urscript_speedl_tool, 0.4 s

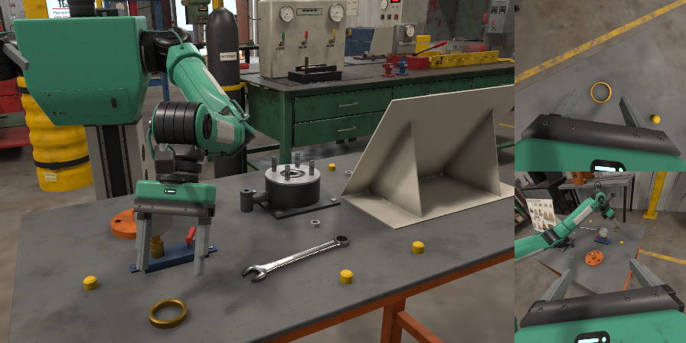R -544 90 902, 75 53 -40, -50 4 -87, 110. L -136 342 542, -9 90 -42, -98 0 20, 77. Base. Camera 426, -1 35 94, 100 2 0

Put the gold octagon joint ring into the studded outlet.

speedl(in_tool([0.000, 0.000, 0.000, 0.00, 0.00, 0.00]), a=5) # right
rq_move(0) # right
speedl(in_tool([-0.019, 0.012, 0.103, -0.01, -0.01, 0.02]), a=5) # left
rq_move(77) # left
set_base([0.000, 0.000, 0.000])
